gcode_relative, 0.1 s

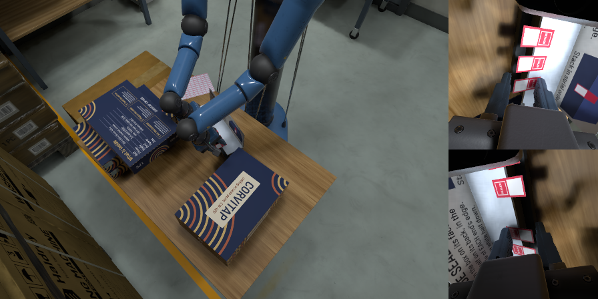R 351 -21 726, -46 21 -86, 79 -35 -50, 36. L 403 99 726, -46 20 -87, -79 35 50, 36. Base. Camera 850 471 1694, -40 -31 -86, -59 80 -1

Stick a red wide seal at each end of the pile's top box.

T1 G91 G1 X-2.8 Y0.8 Z5.7
T2 G91 G1 X-1.9 Y1.8 Z6.1
